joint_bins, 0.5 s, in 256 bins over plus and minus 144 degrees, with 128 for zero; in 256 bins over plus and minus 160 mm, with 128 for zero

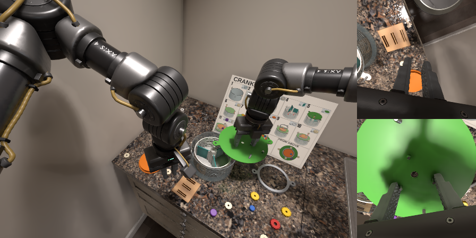R joints 101 21 -114 88 -70 11 -32, 571 -189 157, 0 0 -100, 16 -99 0, 57. L joints 113 7 -110 127 -63 8 -123, 380 70 212, 0 0 -100, -49 87 0, 18. Torso joints 884. Base. Camera 132 10 674, 72 9 -69, 13 -99 0

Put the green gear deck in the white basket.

127 122 130 127 127 128 133 109 128 128 128 128 128 128 128 41 128 128 128 128
